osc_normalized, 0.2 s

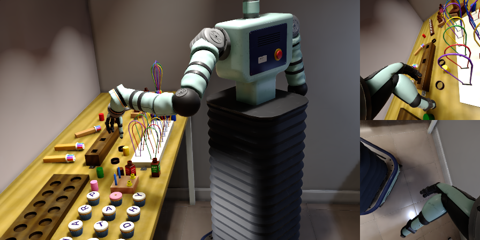R 55 -335 555, -67 24 -70, 64 -27 -71, 81, tips 13 -10 103, 18 89 104, 3 90 105. L 230 536 973, 0 0 -100, -100 2 0, 63, tips 13 -1 104, 18 -77 106, 4 -77 105. Base. Camera -1055 1231 1588, 73 -58 -37, -64 -77 -6

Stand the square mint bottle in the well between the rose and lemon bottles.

[0.000, 0.000, 0.000, 0.000, 0.000, 0.000, -1.00, 0.000, 0.000, 0.000, 0.000, 0.000, 0.000, 0.000, 0.000, 0.000, -0.004, -0.002, 0.002, 0.000, 0.000, 0.000, -0.56, 0.000, 0.000, 0.000, 0.000, 0.000, 0.000, 0.000, 0.000, 0.000, -0.125, 0.002, 0.162]
